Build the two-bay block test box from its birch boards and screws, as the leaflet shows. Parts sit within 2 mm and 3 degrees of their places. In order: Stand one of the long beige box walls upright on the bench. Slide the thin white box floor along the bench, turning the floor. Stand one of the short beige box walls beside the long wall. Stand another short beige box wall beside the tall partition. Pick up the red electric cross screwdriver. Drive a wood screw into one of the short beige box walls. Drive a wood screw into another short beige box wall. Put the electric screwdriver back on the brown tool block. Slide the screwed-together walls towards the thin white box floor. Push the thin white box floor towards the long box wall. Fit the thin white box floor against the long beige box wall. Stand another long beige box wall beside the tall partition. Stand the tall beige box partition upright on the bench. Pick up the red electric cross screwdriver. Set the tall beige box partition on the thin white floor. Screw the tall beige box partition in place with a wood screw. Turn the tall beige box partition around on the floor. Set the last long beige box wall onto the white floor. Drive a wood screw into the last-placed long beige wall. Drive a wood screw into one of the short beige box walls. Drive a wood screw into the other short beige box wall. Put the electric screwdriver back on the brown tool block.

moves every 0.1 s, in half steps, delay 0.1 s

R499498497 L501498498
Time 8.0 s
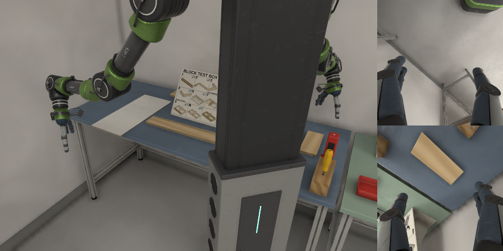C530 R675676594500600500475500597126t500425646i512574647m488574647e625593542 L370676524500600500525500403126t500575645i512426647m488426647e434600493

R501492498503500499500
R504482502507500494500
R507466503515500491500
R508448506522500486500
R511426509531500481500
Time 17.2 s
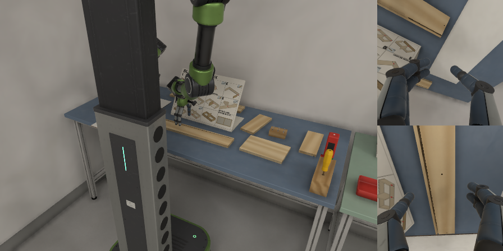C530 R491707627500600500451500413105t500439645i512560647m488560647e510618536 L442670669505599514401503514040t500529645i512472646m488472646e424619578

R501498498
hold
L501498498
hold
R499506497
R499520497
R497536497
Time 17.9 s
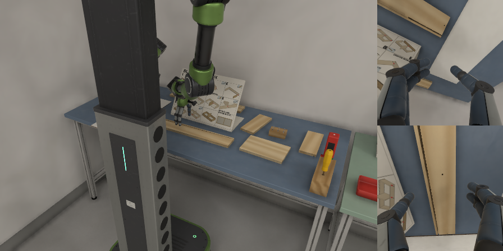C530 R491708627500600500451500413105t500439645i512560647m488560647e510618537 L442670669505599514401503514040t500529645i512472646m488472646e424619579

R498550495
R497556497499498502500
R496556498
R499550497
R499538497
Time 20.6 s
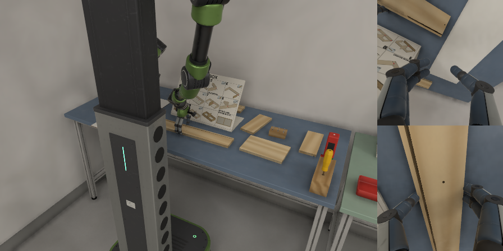C530 R491723626500600499452499412078t500453645i512548646m488548646e507615546 L442670669505599514401503514040t500529645i512472646m488472646e424619579

R498440499
R499430497
R500428496
R501438498
R501452498
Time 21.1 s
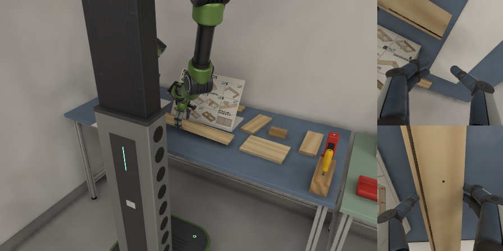C530 R491710626499600500452500412078t500453645i512548646m488548646e510618537 L442670669505599514401503514040t500529645i512472646m488472646e424619579

R501470498
hold
hold
hold
R503486497492502503500 L509486484503510503500
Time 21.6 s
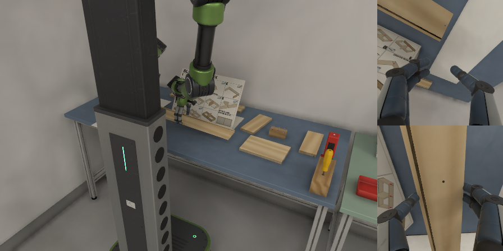C530 R491706626499600500452499412078t500453645i512548646m488548646e510618535 L442670669505599514401503514040t500529645i512472646m488472646e424619579

R509476495483504508500 L520474470506520505500
R515460491471506515500 L536462448514536508500
R520450485462506522500 L551456431517548510500
R523438482453508527500 L565458413522562514500
R527432479447508531500 L576462400524572515500
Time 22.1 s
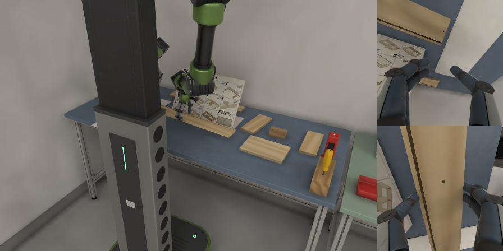C530 R493700624489598482450479416078t500453645i512548646m488548646e512617540 L449663660503598521407495536040t500529645i512472646m488472646e418620567

R529428480445508534500 L578468395525578518500
R529428480443508534500 L579474393525580518500
R526430481446508533500 L581480394528580517500
R523436482449508530500 L581484394526580516500
R520448485459506523500 L582486392526580516500
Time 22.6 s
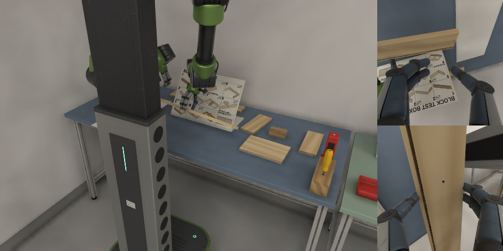C530 R498685619465578448455437436078t500453645i512548646m488548646e515612554 L466657639507593537443473578040t500529645i512472646m488472646e399617557

R515460487468504516500 L580488391526580516500
R509476491480502511500 L580492391526580516500
L579494393526580516500
L579500393525580518500
L581506394525580518500
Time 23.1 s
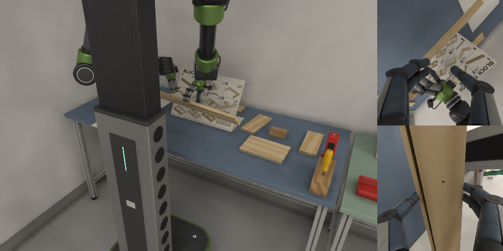C530 R500679617456563436461423450078t500453645i512548646m488548646e517610560 L484655616520586547499452588040t500529645i512472646m488472646e387614568

L576514400523576517500
L567522410520568514500
L552528429515554511500
L539528447510540507500
L523518469506522505500
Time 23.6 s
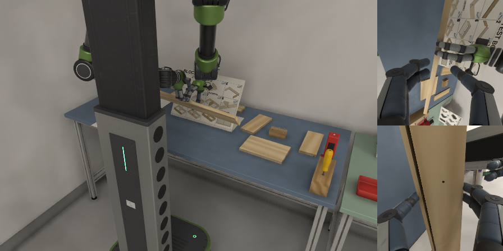C530 R501679617456563436461423450078t500453645i512548646m488548646e517610560 L498658598534581547545442568040t500529645i512472646m488472646e388614576

hold
L503502493500504500500
hold
hold
R501496498
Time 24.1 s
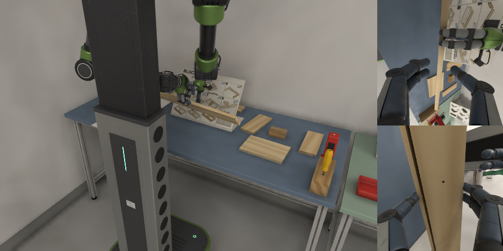C530 R500679617456563436461423450078t500453645i512548646m488548646e517610560 L500660595536581546551441563040t500529645i512472646m488472646e388614577

L504506502
L507516508
L515528516500498500500
L520538520
L522544523
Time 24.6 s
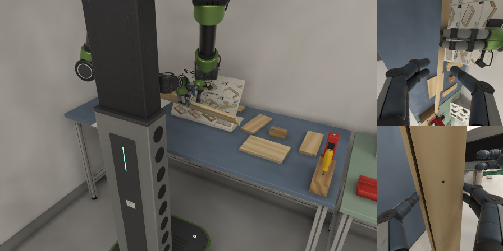C530 R501679617456563436461423450078t500453645i512548646m488548646e518610560 L502663597536581546550441564040t500529645i512472646m488472646e390615575

L523548526501498498500
L522544525
L518538519
L513528515
L508522510
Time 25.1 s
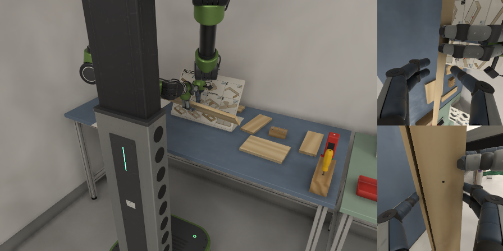C530 R501679617456563436461423450078t500453645i512548646m488548646e518610560 L507673603536581547549441564040t500529645i512472646m488472646e395617571

L506514505
hold
hold
hold
Lt500495500i500505500m500505500
hold
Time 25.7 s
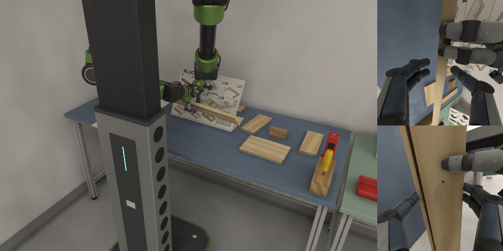C530 R501679617456563436461423450078t500453645i512548646m488548646e518610560 L508675604536581547549441564039t500529645i512473646m488473646e396617571

Lt500495500
Lt500495500i500505500m500505500
Lt500495500
Lt500495500i500505500m500505500
Lt500495500i500505500m500505500
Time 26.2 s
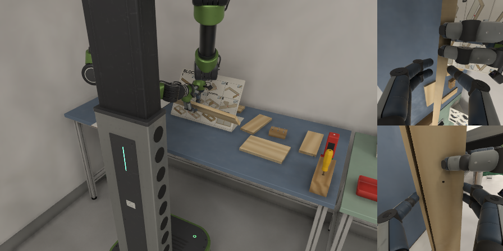C530 R501679617456563436461423450078t500453645i512548646m488548646e518610560 L508675604536581547549441564024t500521645i512480646m488480646e396617571

Lt500495500i500505500m500505500
Lt500498500i500505500m500505500
Lt500501500i500505500m500505500
Li500505500m500505500
Li500505500m500505500
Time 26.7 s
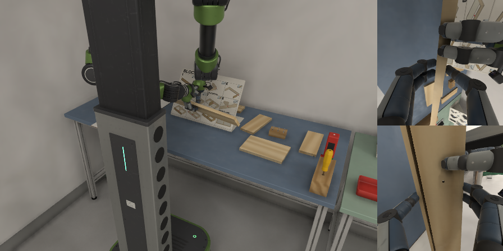C530 R501679617456563436461423450078t500453645i512548646m488548646e518610560 L508675604536581547549441564014t500518646i512487647m488487647e396617571

Li500505500m500505500
Lt500492497i500505498m500505498
Lt500476489i500516492m500516492
Lt500463477i500527484m500526484
Lt500461474i500530481m500530481
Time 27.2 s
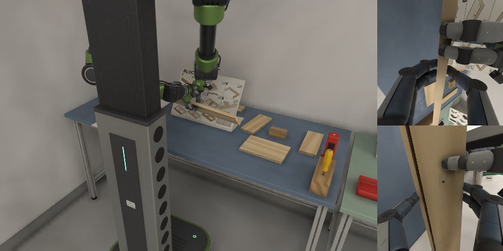C530 R501679617456563436461423450078t500453645i512548646m488548646e517610560 L508676604536581547549441564008t500516644i512490646m488490646e396617571

hold
Lt500463476
Li500530482m500530482
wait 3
L499498497
L497498497
hold
hold
R501500498t500525497i500479498m500479498
Rt500499500i500500501m500500501
R501498498t500499500i500501500m500501500
Rt500498500i500502500m500502500
Rt500497500i500503500m500503500
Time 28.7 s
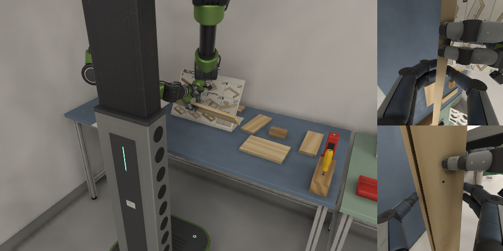C530 R501679617456563436461423450083t500450645i512550647m488550647e517610560 L508676604536581546549441564008t500515644i512490646m488490646e396617571

Rt500492500i500507500m500507500
Rt500486500i500511500m500510500
Rt500491501i500508500 Li500531481
hold
hold
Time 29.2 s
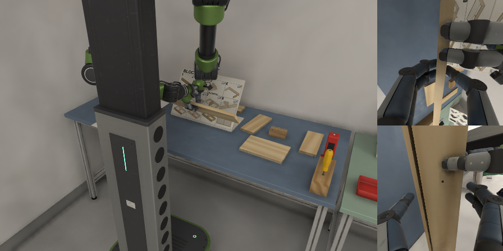C530 R501678617456563436461423450106t500437645i512560647m488559647e517610560 L508676604536581546549441564008t500515644i512490646m488491646e396617571

R502496501t500501500
R507488508
R514478517
R521470527
R522468530
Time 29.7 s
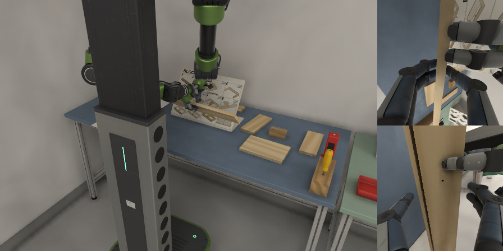C530 R502676619456563436461422450105t500438646i512560647m488560647e518608562 L508676604536581546549441564008t500515644i512490646m488491646e396617571

R521470527
R514478517
R507486510 Lt500464477i500532480m500531481
L500496496
R501496498
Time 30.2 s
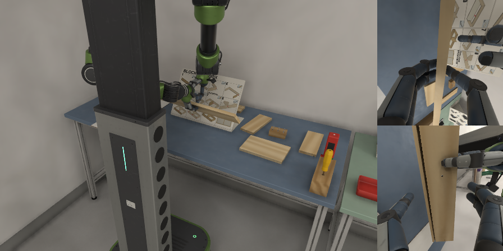C530 R505672624456563436461422450105t500438646i512560647m488560647e519606566 L508676604536581546549441564008t500515644i512490646m488491646e396617571

hold
hold
L489508491493498506500
L479520484483496512500
L462536472473494521500
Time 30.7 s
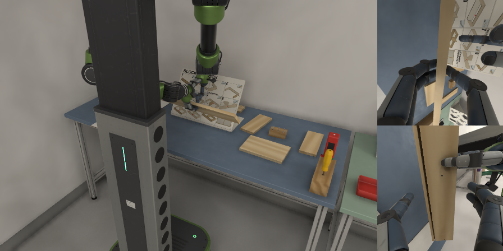C530 R506671624456563436461423450105t500438646i512560647m488560647e519606566 L507677603535582545550443566008t500515644i512490646m488491646e396617571

L450550464464492527500
L439562455455490532500
L434570451449488534500
L436568452449488534500
L441564456452490533500
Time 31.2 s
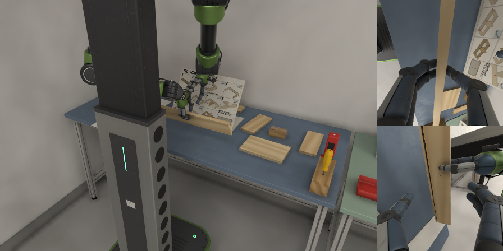C530 R506671624456563436461423450105t500438646i512560647m488560647e519606566 L495690595514597518553477582008t500516644i512490646m488491646e395617569

L451552463462492527500
L462538472471494520500
L478520481483496512500
hold
hold
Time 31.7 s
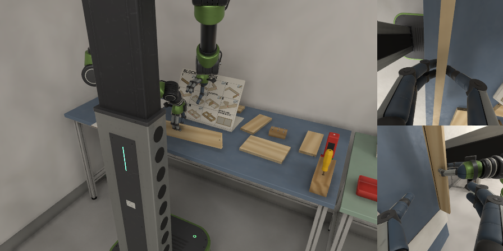C530 R506671624456563436461423450105t500438646i512560647m488560647e519606566 L486700588497600494550506587008t500516644i512490646m488491646e396617567

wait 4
L500496500
hold
L500496500
hold
hold
L501504498501500503500
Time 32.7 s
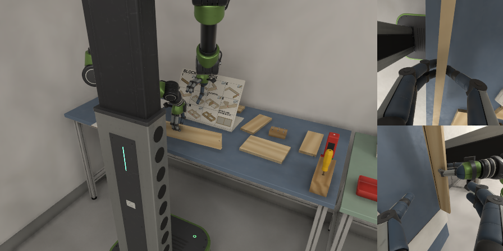C530 R506671624456563436461423450105t500438646i512560647m488560647e519606566 L485700588497600494550507587008t500516644i512490646m488491646e397617567

L502512496500500504500
L502524496501500507500
L502530495501500507500t500464478i500532479
L502534495503500508500
L504532495
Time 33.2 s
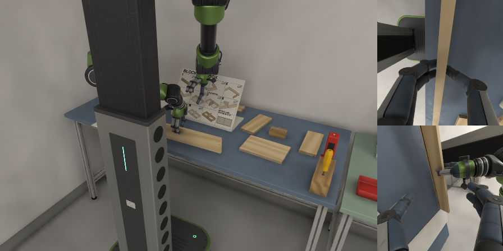C530 R506671624456563436461423450105t500438646i512560647m488560647e519606566 L486705588493600494549508587008t500516644i512490646m488491646e401618568

L502528496
L501522498501502503500
L501514498
L499510497
hold
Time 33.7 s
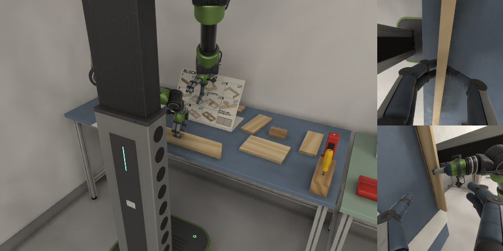C530 R506671624456563436461423450105t500438646i512560647m488560647e519606566 L486711587491599495550509586008t500516644i512490646m488491646e404619568

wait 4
L499502497
hold
hold
Lt500472485i500526485m500524487
Lt500490496i500509496m500509496
Lt500501500i500499500m500499500
Lt500502500i500498500m500498500
Lt500503500i500497500m500497500
Lt500503500i500496500m500496500
Lt500511500i500486500m500486500
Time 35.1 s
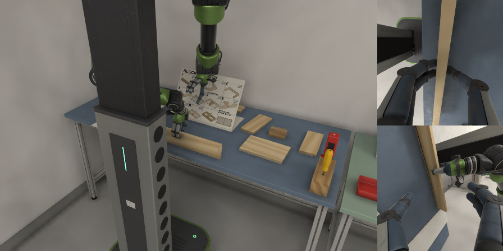C530 R506671624456563436461423450105t500438646i512560647m488560647e519606566 L486711587491599495550509586015t500520644i512487646m488488646e404619568

Lt500510501
Lt500505501
Lt500500501
L501496498
L501480498
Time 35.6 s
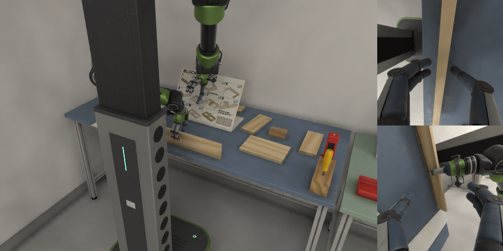C530 R506671624456563436461423450105t500438646i512560647m488560647e519606566 L486711587491599495550509586036t500528645i512474646m488474646e404619568

L499460497
L499438497
L499426497
L501426498
L499436497
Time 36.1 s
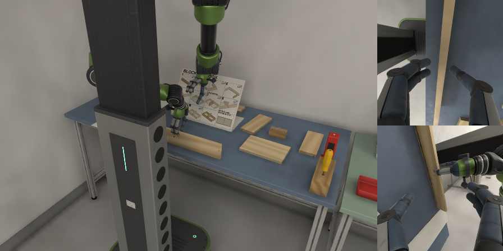C530 R506671624456563436461423450105t500438646i512560647m488560647e519606566 L486700587491599495550509586036t500527646i512474646m488474646e400618568

L498458499
hold
L501494498
hold
hold
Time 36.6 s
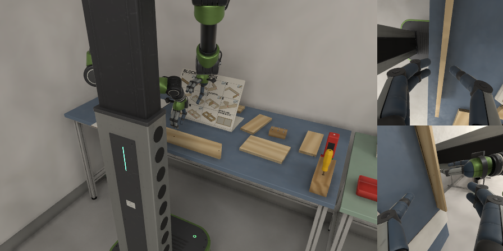C530 R506671624456563436461423450105t500438646i512560647m488560647e519606566 L486694587491599495550509586036t500527646i512474646m488474646e398617568

hold
Lm500499501
Lt500507502i500493502m500493502
Lt500522504i500478504m500478504
Lt500533502i500463502m500463502
Lt500537498i500462498m500462498
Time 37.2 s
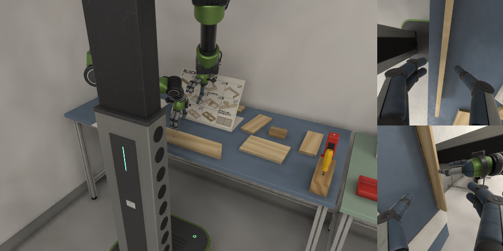C530 R506671624456563436461423450105t500438646i512560647m488560647e519606566 L486694587491599495550509586078t500547649i512453651m488453651e398617568

Lt500528496i500473496m500473496
hold
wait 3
Rt500498500i500502500m500502500
Rt500493501i500506500m500507501
Rt500489500i500511500m500511500
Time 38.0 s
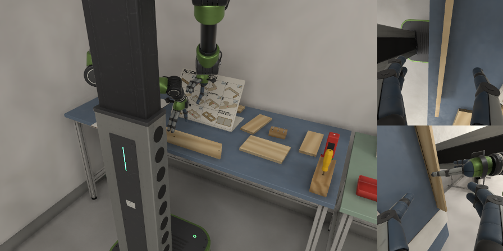C530 R506671624456563436461423450108t500437646i512562647m488561647e519606566 L486694587491599495550509586126t500575646i512426647m488426647e398617568

Rt500490500i500511500m500511500
hold
Rt500497500
hold
hold
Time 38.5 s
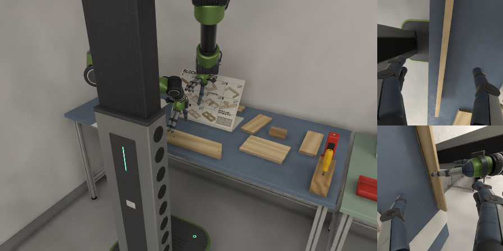C530 R506671624456563436461423450126t500425646i512574647m488574647e519606566 L486694587491599495550509586126t500575646i512426647m488426647e398617568

B501501499
B502505499
B504512500
R497500501 B506520500
B509528499
B511535499
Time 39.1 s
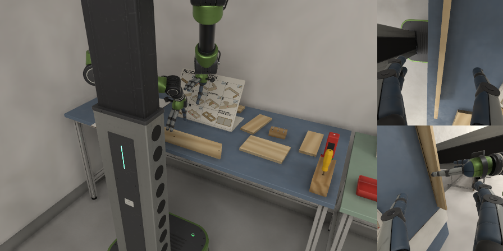C530 R502671628456563436461423450126t500425646i512574647m488574647e514606573 L482694591490599495550509586126t500575646i512426647m488426647e393617574

B513542499
B515549499
B517554498
B519557498
B520560498
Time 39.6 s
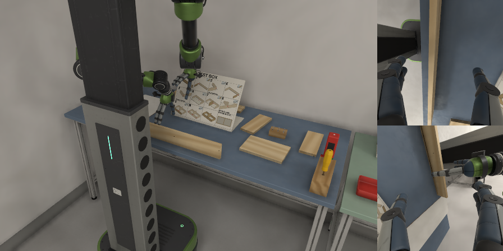C530 R484671648456563436461423450126t500425646i512574647m488574647e494606592 L464694611491599495550509586126t500575646i512426647m488426647e374617595

B520563498
B520565498
B521565498
B520563499
B519561499
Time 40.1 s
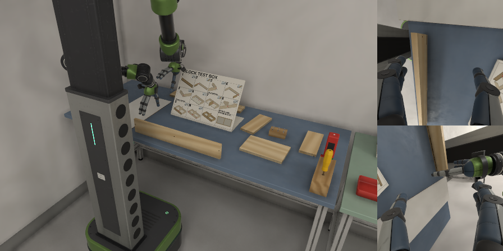C530 R459671674455563437460423451126t500425646i512574647m488574647e470606618 L439694637491599495551509585126t500575646i512426647m488426647e349617622

B518558498
B518554498
B516549499
B514543499
B511536499
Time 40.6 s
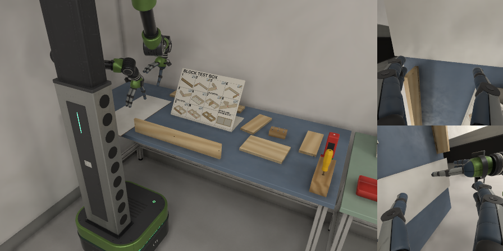C530 R438672697455563437460423451126t500425646i512574647m488574647e450606640 L418694660491599495552509585126t500575646i512426647m488426647e329617644

B509528499
B507521499
B504513500
hold
hold
